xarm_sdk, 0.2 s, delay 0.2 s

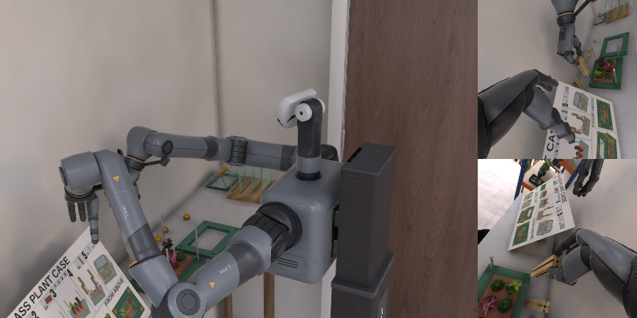R 519 191 241, 0 -3 -100, 19 98 -3, 8, tips 17 29 123, 25 62 124, 6 45 63, -14 43 56. L 450 400 333, 1 -1 -100, -76 64 -1, 96, tips 17 13 122, 29 -106 123, 6 -107 125, -18 -107 121. Camera -452 1290 1015, 44 -81 -39, -88 -47 -3
right.set_servo_cartesian([519.0, 191.4, 240.9, -178.5, 0.3, 169.2])
right.set_gripper_position(74)
right.move_thumb(16.7, 28.5, 123.1)
right.move_index(24.9, 61.9, 124.2)
right.move_middle(5.6, 44.8, 63.1)
right.move_ring(-13.6, 43.0, 56.0)
left.set_servo_cartesian([449.8, 399.7, 332.8, -179.4, 0.0, -130.1])
left.set_gripper_position(850)
left.move_thumb(16.9, 12.7, 121.9)
left.move_index(29.1, -106.0, 123.5)
left.move_middle(5.6, -106.9, 124.6)
left.move_ring(-18.0, -107.0, 121.0)

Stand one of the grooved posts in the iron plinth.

right.set_servo_cartesian([519.6, 191.0, 171.4, -178.9, 0.3, 169.7])
right.set_gripper_position(0)
right.move_thumb(19.4, 42.4, 119.7)
right.move_index(23.9, 47.9, 119.2)
right.move_ring(-13.5, 43.1, 56.0)
left.set_servo_cartesian([449.9, 399.5, 332.8, -179.4, 0.0, -130.1])
